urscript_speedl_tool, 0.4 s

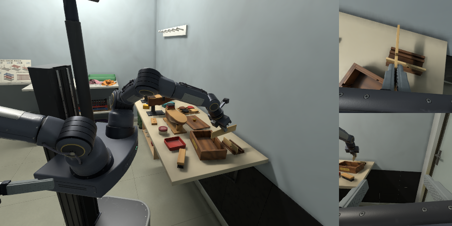R -220 267 201, 95 7 30, 31 -16 -94, 110. L 323 419 811, 52 79 33, 53 0 -85, 4. Base. Camera 1358, 2 38 92, 100 -5 0

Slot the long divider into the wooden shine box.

speedl(in_tool([0.000, 0.000, 0.000, 0.00, 0.00, 0.00]), a=5) # right
rq_move(0) # right
speedl(in_tool([-0.035, -0.024, -0.026, 0.44, 0.00, -0.55]), a=5) # left
rq_move(255) # left
set_base([0.000, 0.000, 0.000])
